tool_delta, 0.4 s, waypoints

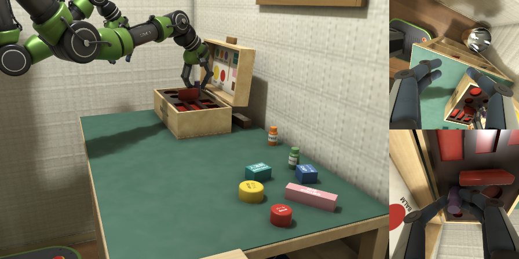R 9 284 1227, 3 98 20, -94 10 -33, 18, tips 0 -18 145, 12 17 146, -12 16 146. L -278 205 1339, 1 100 0, 80 0 60, 45, tips 0 32 145, 12 -31 146, -12 -31 146. Base. Camera 397, 0 34 94, 100 0 0

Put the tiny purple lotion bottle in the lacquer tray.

R501501508500500500486t500508497i500492497m500493498 L500500500500500501499t500500500i500500500m500500500 B500500500
